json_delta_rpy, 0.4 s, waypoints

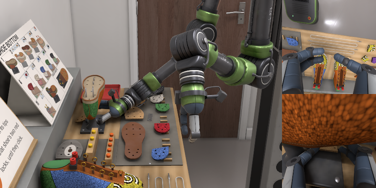R 635 -15 24, 97 9 -22, 13 -97 18, 51, tips 0 -34 146, 12 34 147, -12 34 147. L 301 488 213, 0 0 -100, -3 100 0, 22, tips 0 20 130, 12 -19 131, -12 -19 131. Base. Camera 424 1307 710, 0 -91 -41, -100 0 -1

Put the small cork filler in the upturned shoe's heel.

{"right": {"position": {"x": -1.6, "y": -0.6, "z": -1.6}, "rotation": {"roll": 0.8, "pitch": 0.1, "yaw": -0.2}, "grip": 0.27, "thumb": {"thumb_x": 0.0, "thumb_y": 8.3, "thumb_z": 0.1}, "index": {"index_x": 0.0, "index_y": -10.2, "index_z": 0.1}, "middle": {"middle_x": 0.0, "middle_y": -9.3, "middle_z": 0.1}}, "left": {"position": {"x": 0.5, "y": 0.7, "z": -0.3}, "grip": 0.18, "thumb": {"thumb_x": 0.0, "thumb_y": 0.6, "thumb_z": 0.0}, "index": {"index_x": 0.0, "index_y": -0.5, "index_z": 0.2}, "middle": {"middle_x": 0.0, "middle_y": -0.5, "middle_z": 0.2}}, "base": {"forward": 0.0, "left": 0.1, "turn_left": 0.0}}
